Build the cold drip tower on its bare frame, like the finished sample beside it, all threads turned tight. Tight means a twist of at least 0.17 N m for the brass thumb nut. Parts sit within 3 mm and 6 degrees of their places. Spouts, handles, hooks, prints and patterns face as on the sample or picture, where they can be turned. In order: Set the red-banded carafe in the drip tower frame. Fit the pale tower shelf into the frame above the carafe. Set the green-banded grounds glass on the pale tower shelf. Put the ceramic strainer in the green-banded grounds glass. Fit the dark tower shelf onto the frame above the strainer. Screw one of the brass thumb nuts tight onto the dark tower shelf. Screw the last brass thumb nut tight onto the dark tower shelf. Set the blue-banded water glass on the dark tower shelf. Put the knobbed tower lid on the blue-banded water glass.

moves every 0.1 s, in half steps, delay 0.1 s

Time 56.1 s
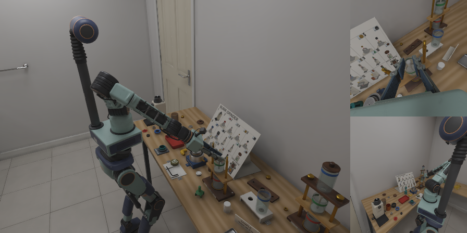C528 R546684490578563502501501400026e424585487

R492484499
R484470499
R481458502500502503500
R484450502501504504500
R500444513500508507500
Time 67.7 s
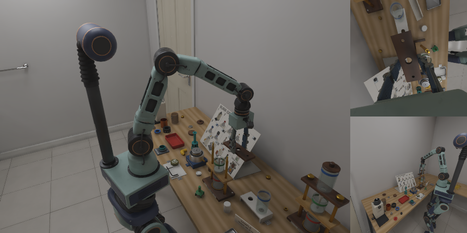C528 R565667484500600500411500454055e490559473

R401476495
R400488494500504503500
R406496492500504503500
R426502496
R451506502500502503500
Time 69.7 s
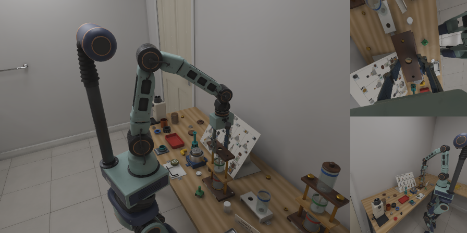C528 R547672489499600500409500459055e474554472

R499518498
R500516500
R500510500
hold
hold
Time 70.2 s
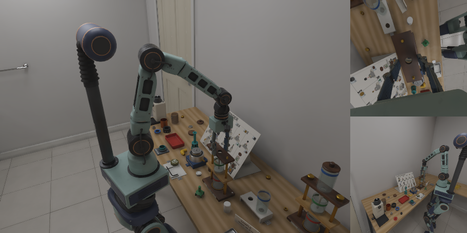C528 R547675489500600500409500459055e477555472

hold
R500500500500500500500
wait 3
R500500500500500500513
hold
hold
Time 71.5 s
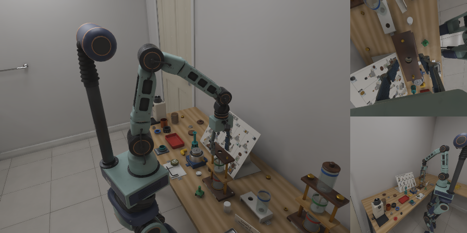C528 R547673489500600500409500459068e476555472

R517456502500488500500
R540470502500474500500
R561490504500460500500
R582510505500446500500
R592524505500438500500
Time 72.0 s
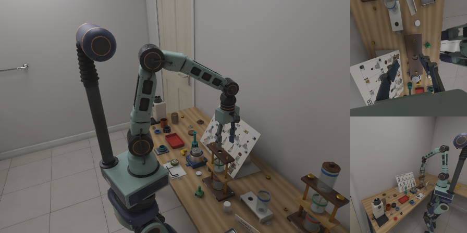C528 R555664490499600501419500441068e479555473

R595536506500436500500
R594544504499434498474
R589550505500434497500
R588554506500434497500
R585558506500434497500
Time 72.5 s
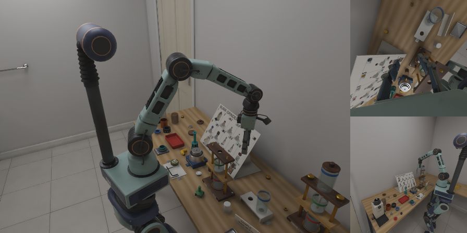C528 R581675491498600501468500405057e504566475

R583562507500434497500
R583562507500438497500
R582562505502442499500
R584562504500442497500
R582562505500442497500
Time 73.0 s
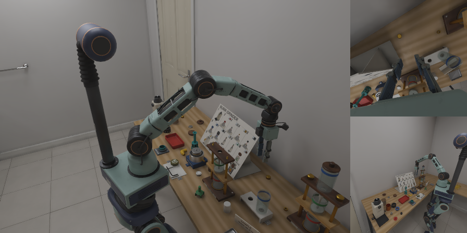C528 R604691492497600501527502404042e527586474

R574564511500442497500
R562564518500440497500
R540558530500440497500
R518556539500442497500
R495560546500446497500
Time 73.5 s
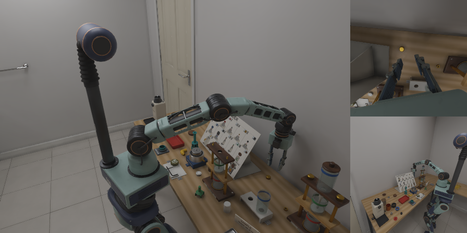C528 R622710497497600501578503437042e542615477

R486558541499456498500
R488546524499476498500
R496532511502492499500
R498516501
R500504500500500500500
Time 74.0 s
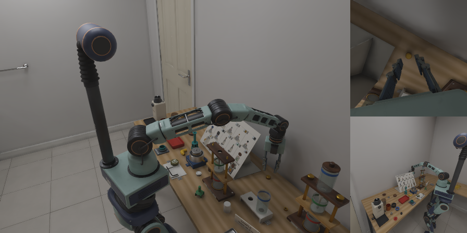C528 R620721504498600500592502460042e543619479

hold
hold
R499516498
R498532497
R498542497
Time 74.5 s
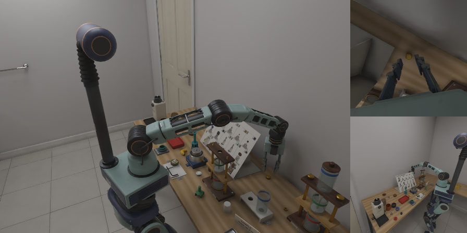C528 R619723504498600500592502460042e543620479

R500542497500498497500
R500536500
R500522500500500500500
R500512500
hold
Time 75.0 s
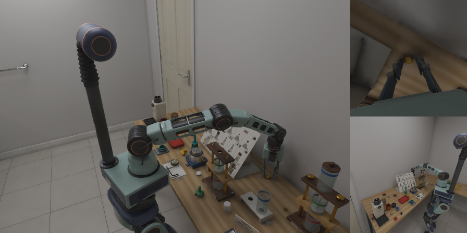C528 R619733504499600500592501460042e544625480

hold
R500498500500500500471
hold
hold
hold
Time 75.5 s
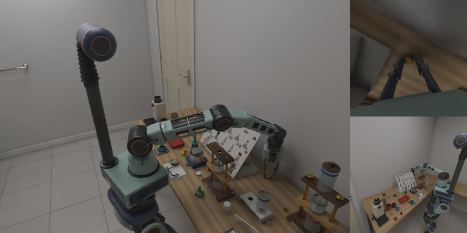C528 R619733504498600500592502460034e544625480

hold
hold
hold
hold
R500484500
R502464499
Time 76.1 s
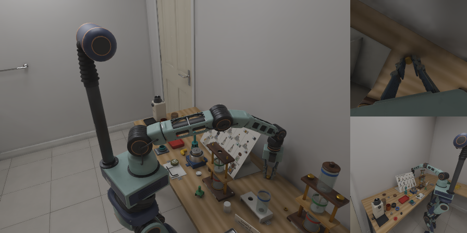C528 R619733504498600500592502460024e544625480

R501442492500494500500e493464485
R497432482500486500500e491452474
R490424460500470500500
R479424443501452502500
R462426446501442502500
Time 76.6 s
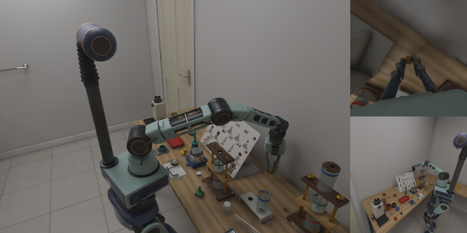C528 R618718499499600500596501472024e542613474

R446428458498440501500
R431428472498442501500
R426428479500444503500
R424430480500444503500
R423430481500444503500
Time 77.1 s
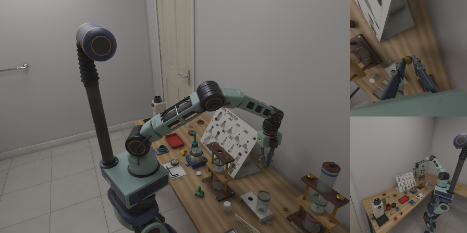C528 R603698489500600500596500527024e529589461

R424432480500442503500
R425432477500440503500
R422432477500440503500
R420434478500440503500
R419436479500440503500
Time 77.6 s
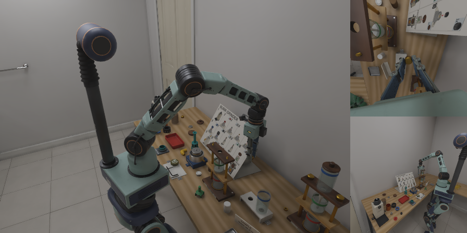C528 R582679483500600500567500574024e509570453

R420438478500442503500
R422440477500444503500e410460501
R427448480501446502500
R441470485501456502500
R454492490500468503500
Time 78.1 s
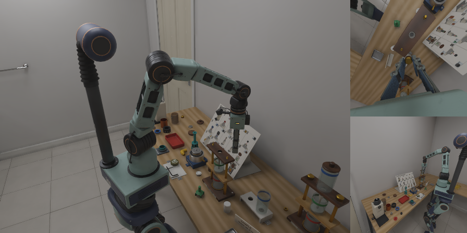C528 R560662477500600500518500598024e483558453

R474512492500480503500
R489522496501490502500
R497516500
hold
R500500500
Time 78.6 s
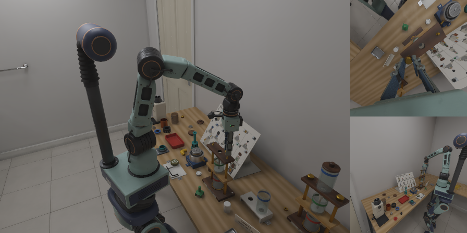C528 R553664475499600500500500600024e477556456

hold
R500502500
R502510499
R502520499
R502526499
R501526502
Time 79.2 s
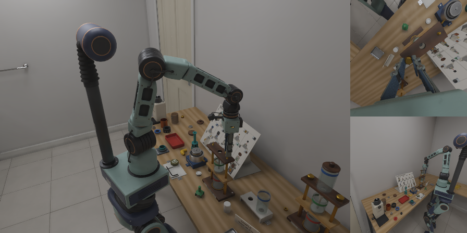C528 R553668475499600500500500600024e480556454

R500520500
R502512499
R500504500
hold
hold
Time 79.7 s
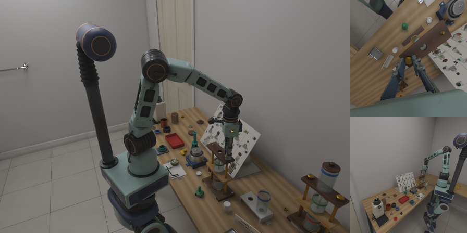C528 R553671475499600500500500600024e481557453

R502504499500532500500
R502504499500566500500
R502504499500588500500
R502504499500604500500
R502504499500610500500
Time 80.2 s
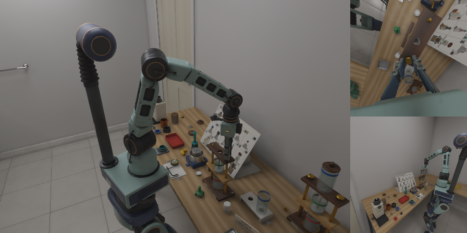C528 R553671475499600500558500581024e481556456

R502504499500610500500
R502504499500610500500
R500504500500610500500
R500504500500610500500
R500504500500610500500
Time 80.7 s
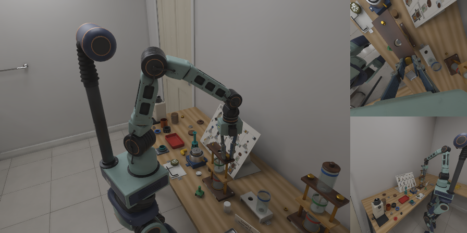C528 R553671475499600500600501491024e480556460

R500504500500608500500
R502504499501608502500e503500500
R502504499500610500500
R503504500500610500500
R503504500500610500500
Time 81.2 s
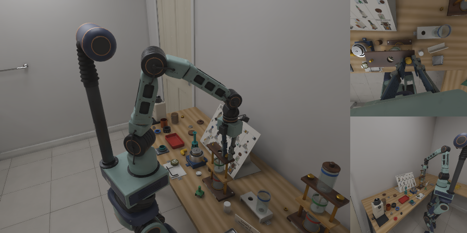C528 R553671475499600500553501415024e480556462

R503504500500612500500
R503504500500610500500
R503504500500608500500
R503504500500610500500
R503504500500610500500
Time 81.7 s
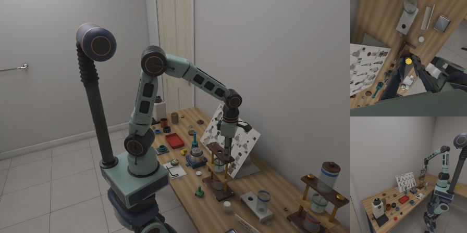C528 R553671475499600500445499416024e480556464

R503504500500610500500
R502504499500608500500
R502504499500610500500e502500499
R502504499500610500500
R502504499500610500500
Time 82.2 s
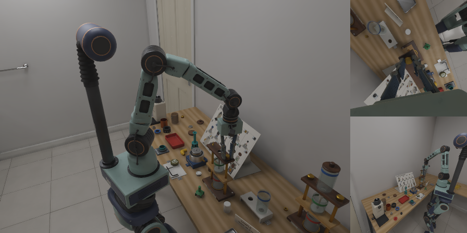C528 R553672475499600500400499504024e480555465

R502504499500610500500
R502504499500612500500
R502504499498606501500
R502504499498596501500
R502504499500578500500
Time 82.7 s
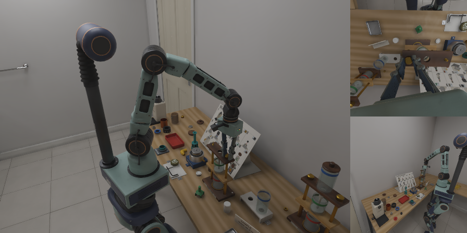C528 R553672475498600500442499581024e480555467

R502504499500546500500
R502504499500516500500
hold
hold
R500500500
hold
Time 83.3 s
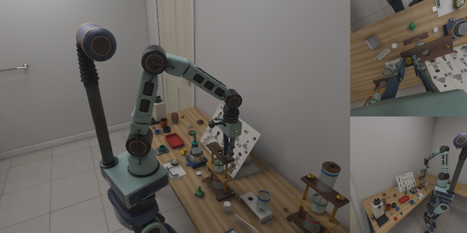C528 R553672475498600500467500594024e480555468

hold
hold
R500500500500500500513
hold
hold
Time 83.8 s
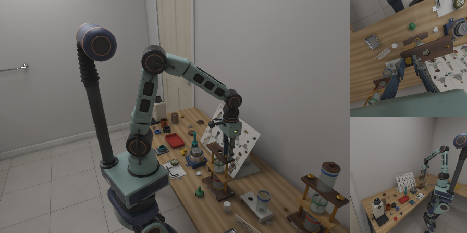C528 R553672475498600500467500594030e480555468

hold
R500500500500488500500
R502502499500458500500
R502502499500428500500
R500500500500408500500
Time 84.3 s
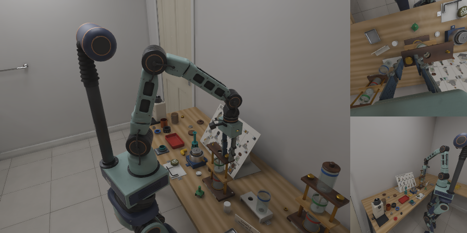C528 R554672475498600500447499585037e480555467

R498498501500396500500
R499500498500392500500
R500500500500390500500
R500500500500390500500
R500500500500390500500
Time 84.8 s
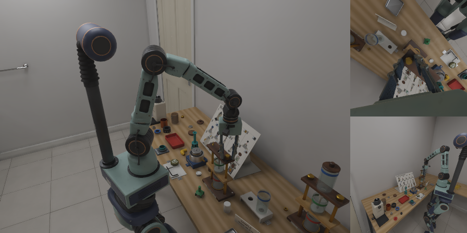C528 R553672475499600500400499501037e480555467

R500500500500392500500
R500500500500392500500
R500500500500390500500e503500488
R500500500500388500500
R502500499500390500500
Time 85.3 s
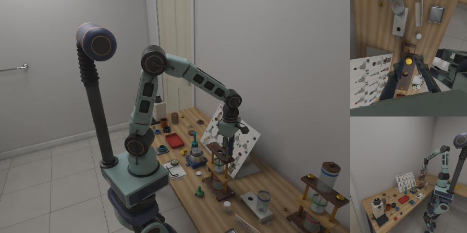C528 R553672475499600500448499415037e480555465

R500500500500390500500
R500500500500390500500
R500500500500392500500
R500500500500392500500
R500500500500392500500
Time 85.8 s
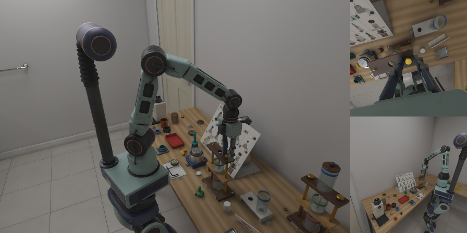C528 R553672475499600500548501412037e480555463

R498500501500392500500
R500500500500392500500e503502488
R500502500500390500500
R502500499500390500500
R500500500500390500500
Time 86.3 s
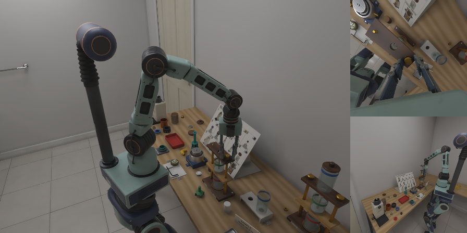C528 R554672475498600501600501507037e481556460

R500500500500390500500
R500500500500390500500
R500500500499392498500e499502486
R498500501500392500500
R499500498500394500500
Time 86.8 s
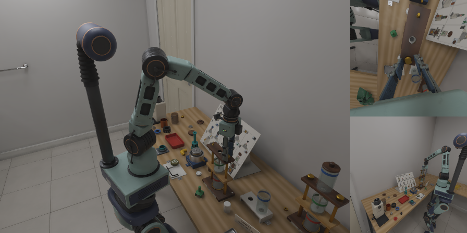C528 R553671475498600500544501590037e481556457

R500500500500408500500
R500500500500432500476
R500500500500466500500
hold
hold
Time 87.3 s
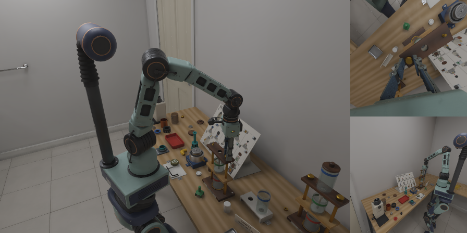C528 R553671475499600500494500600025e481557455

hold
hold
R500500500500500500500
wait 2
R500500500500532500500
R500500500500568500500
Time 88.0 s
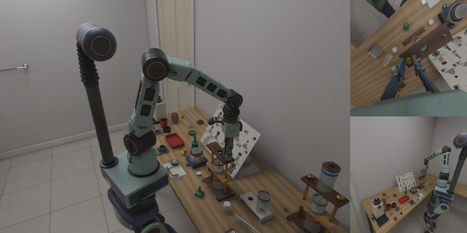C528 R553671475499600500497500600024e481557455

R500500500500590500500
R500500500500602500500
R500500500500608500500
R500500500500610500500
R500500500500610500500
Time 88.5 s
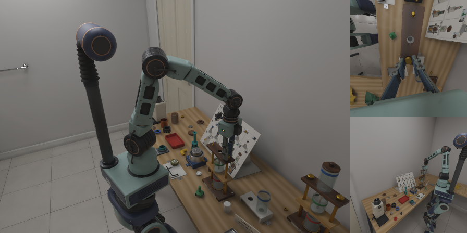C528 R553672475498600500578501563024e481556459

R500500500500610500500
R500500500500608500500
R500500500500610500500
R503500500500610500500
R503500500500610500500e500500500
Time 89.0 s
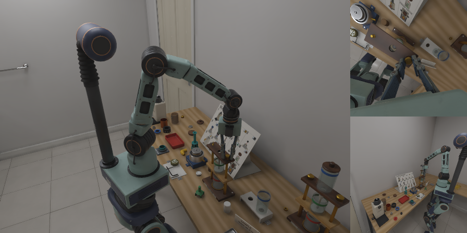C528 R553672475498600500593502465024e480556462

R503500500500610500500
R503500500500610500500
R503500500500610500500
R503500500500610500500
R503500500500612500500
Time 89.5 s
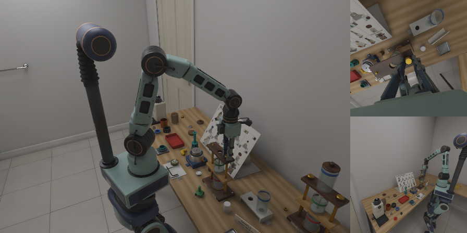C528 R553672475499600500517501401024e480556463

R502500499500610500500
R502500499500610500500
R502500499500610500500
R502500499500612500500
R502500499500610500500
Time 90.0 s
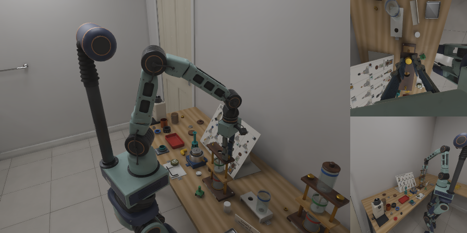C528 R553672475499600500423499437024e480555465

R502500499498608501500
R502500499498610501500
R502500499500612500500
R502500499500610500500
R502500499500610500500e502500499
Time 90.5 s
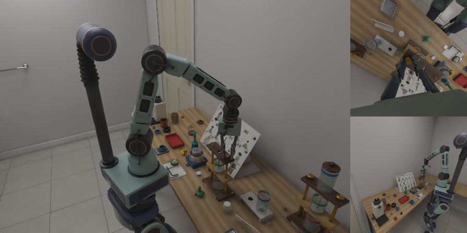C528 R553672475499600500406499535024e480555467

R502500499500608500500
R502500499500596500500
R502500499500580500500
R502500499500546500500
hold
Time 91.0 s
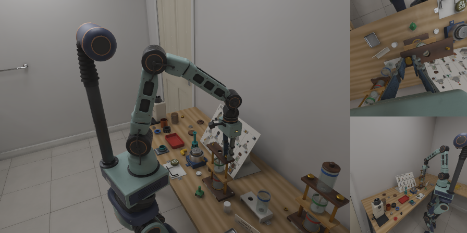C528 R553672475499600500466500594024e480555468

hold
R502500499500500500513
hold
hold
hold
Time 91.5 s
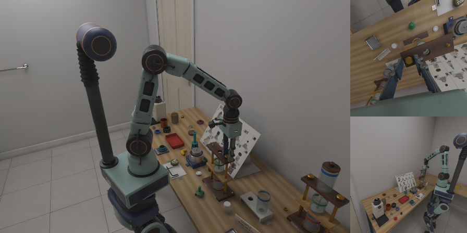C528 R554672475499600500469500595037e480555468

R498500501500494500500
R498500501500466500500
R499500498500436500500
R499500498500412500500
R500500500500398500500
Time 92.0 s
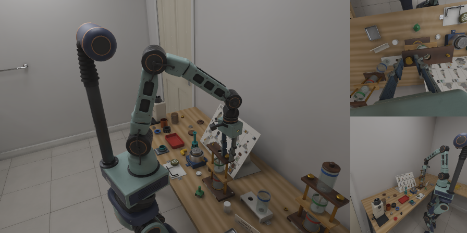C528 R553672474499600500439499579037e480555468

R501500502500392500500
R500500500500390500500
R500500500500390500500
R500500500500390500500
R500500500500390500500e502502489
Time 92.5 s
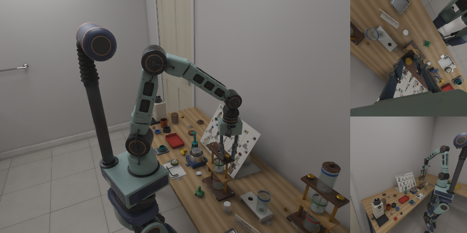C528 R553672475499600500401499488037e480555467

R500500500500390500500
R500500500500392500500
R500500503500390500500
R500500500500392500500
R499500498500392500500
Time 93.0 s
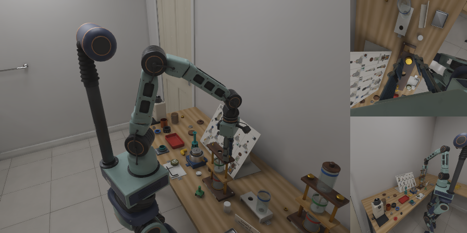C528 R553672475499600500469500405037e480555465

R500500500500390500500
R500500500500390500500
R502500499500390500500e505502486
R500500500500390500500
R500500500500392500500
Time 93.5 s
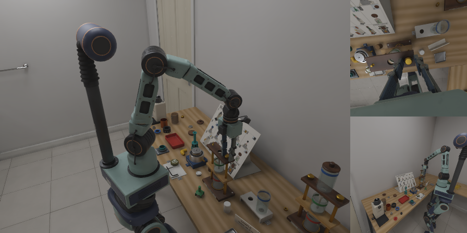C528 R553672475499600500559501419037e480556463

R500500500500390500500
R500500500500390500500
R500500500500390500500
R500500500500390500500
R500500500500392500500
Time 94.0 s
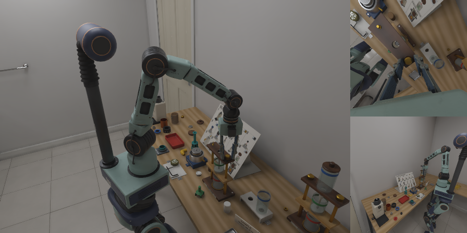C528 R553672475498600500598501521037e481556460

R500500500500392500500e501502484
R500500500500390500500
R499500498500390500500
R500500500500394500500
R500502500500406500500
